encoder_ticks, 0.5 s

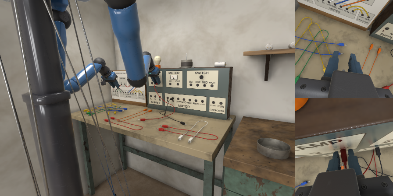R joints -28 27 89 -16 -84 25, 647 22 222, 58 1 -82, 0 -100 -1, 22. L joints 1 -18 138 -7 -79 9, 443 250 212, 66 13 -74, 20 -98 0, 26. Torso joints 742. Base. Camera -366 -646 373, 78 59 -22, 59 -80 -5
1725,2352,3065,1869,1090,2337,22,2060,1845,3622,1966,1150,2150,26,742,0,0,2048

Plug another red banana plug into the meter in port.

1713,2336,3120,1860,1052,2336,27,2060,1845,3622,1966,1150,2150,26,742,0,0,2048
